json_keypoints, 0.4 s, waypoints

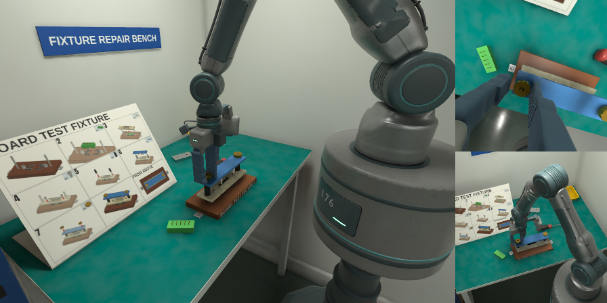R 433 -209 110, 1 1 -100, -76 -65 -1, 38. Base. Camera 589 408 483, -29 -86 -43, -95 32 0
{"arm": {"points": [432.3, -209.3, 229.9, 455.1, -189.8, 110.2, 411.5, -227.3, 109.6]}, "base": [0.0, 0.0, 0.000]}

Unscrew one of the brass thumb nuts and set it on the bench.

{"arm": {"points": [428.1, -195.6, 230.0, 457.9, -197.4, 110.3, 400.5, -193.2, 109.7]}, "base": [0.1, 0.0, 0.000]}
